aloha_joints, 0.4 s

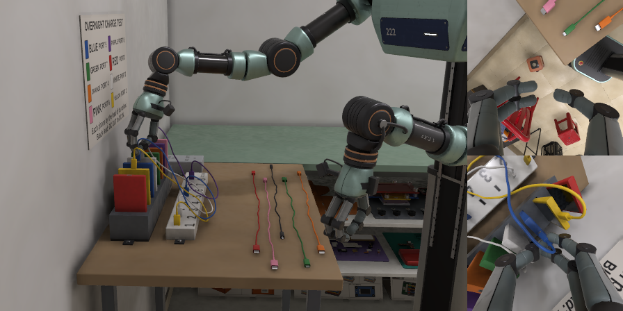R joints 49 7 45 15 -75 -36, 731 -271 1049, 35 15 -92, 80 46 38, 0, tips 0 -5 143, 12 11 147, -12 -3 143. L joints 3 3 106 6 -103 26, 448 240 979, 10 -5 -99, -91 -41 -7, 23, tips 0 20 130, 12 -19 131, -12 -19 130. Torso joints 909. Base. Camera 999 1000 1398, -37 -89 -27, -92 38 1
[0.046, 0.054, 1.855, 0.105, -1.802, 0.448, 0.18, 0.000, 0.020, 0.130, 0.012, -0.019, 0.131, -0.012, -0.019, 0.130, 0.857, 0.122, 0.790, 0.267, -1.302, -0.621, 0.00, 0.000, -0.005, 0.143, 0.012, 0.011, 0.147, -0.012, -0.003, 0.143, 0.909, 0.000, 0.000, 0.000]

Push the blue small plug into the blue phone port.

[0.050, 0.052, 1.851, 0.103, -1.803, 0.447, 0.18, 0.000, 0.020, 0.130, 0.012, -0.020, 0.131, -0.012, -0.019, 0.130, 0.861, 0.122, 0.753, 0.270, -1.272, -0.631, 0.00, 0.000, 0.021, 0.126, 0.012, -0.016, 0.134, -0.012, -0.019, 0.133, 0.908, 0.000, 0.000, 0.001]
